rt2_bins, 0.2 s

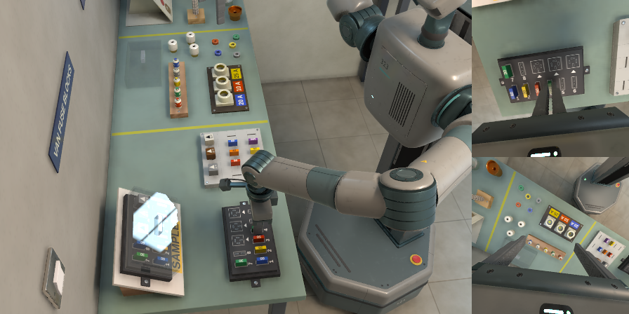R 437 -540 299, 0 0 -100, 0 100 0, 128. L 613 101 46, 0 0 -100, -35 -94 0, 8. Camera 968 679 1174, -29 -57 -77, -89 46 -1

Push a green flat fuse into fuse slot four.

0 128 128 128 128 128 128 0 128 128 127 128 127 128 255
